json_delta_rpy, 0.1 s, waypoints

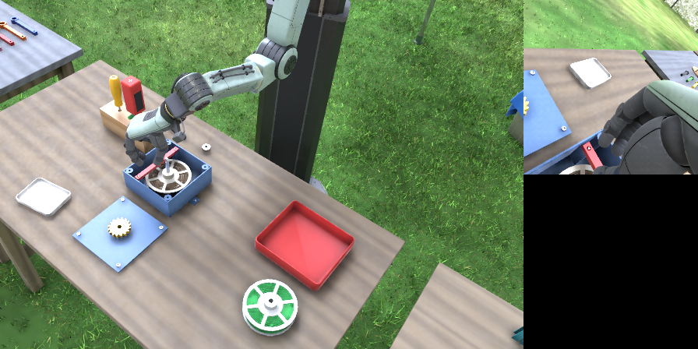R 512 -303 127, 0 -1 -100, 8 -100 1, 23, tips 19 35 149, 31 77 150, 8 78 150, -13 48 80. Camera 1288 113 1021, -67 -10 -74, -22 97 7

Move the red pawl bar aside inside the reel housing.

{"arm": {"position": {"x": -37.9, "y": 5.9, "z": 8.2}, "rotation": {"roll": 0.2, "pitch": 0.3, "yaw": -16.6}, "thumb": {"thumb_x": 0.2, "thumb_y": 0.4, "thumb_z": 0.1}, "index": {"index_x": 0.0, "index_y": 0.0, "index_z": -0.5}, "middle": {"middle_x": 0.0, "middle_y": -0.6, "middle_z": 0.1}, "ring": {"ring_x": 0.0, "ring_y": -0.3, "ring_z": -0.9}}}
